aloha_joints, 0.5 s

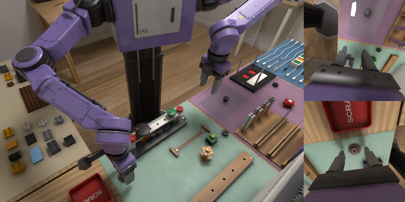R joints 70 47 101 85 -72 -102 -42, 559 -260 841, 0 0 -100, -94 -35 0, 60. L joints 124 41 54 128 -55 -77 27, 376 126 935, 0 0 -100, 94 33 0, 46. Torso joints 743. Base. Camera 829 -254 1404, -67 22 -71, 31 95 0
[2.169, 0.713, 0.937, 2.235, -0.952, -1.346, 0.471, 0.49, 1.219, 0.823, 1.755, 1.485, -1.254, -1.774, -0.729, 0.63, 0.743, 0.000, 0.000, 0.000]

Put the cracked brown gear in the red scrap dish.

[2.168, 0.713, 0.936, 2.235, -0.952, -1.346, 0.471, 0.49, 1.189, 0.806, 1.732, 1.454, -1.301, -1.708, -0.749, 0.63, 0.743, 0.000, 0.000, 0.000]
